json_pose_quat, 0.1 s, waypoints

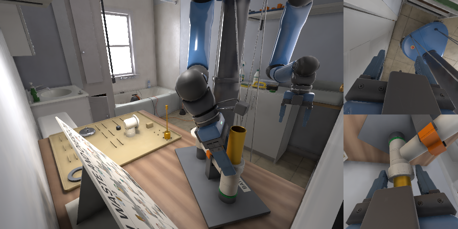R 579 -203 987, 20 47 -86, -92 40 0, 65. L 308 154 971, 12 -3 -99, -64 -77 -5, 70. Base. Camera 925 -356 1268, -92 0 -39, 0 100 -1
{"right": {"position": [0.579, -0.203, 0.987], "rotation": [0.221, -0.529, 0.806, 0.146], "gripper": 0.065}, "left": {"position": [0.308, 0.154, 0.971], "rotation": [0.007, -0.938, 0.341, -0.059], "gripper": 0.070}, "base": [0.000, 0.000, 0.000]}

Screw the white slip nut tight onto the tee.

{"right": {"position": [0.583, -0.204, 0.987], "rotation": [0.184, -0.691, 0.672, 0.190]}, "left": {"position": [0.309, 0.155, 0.971]}}
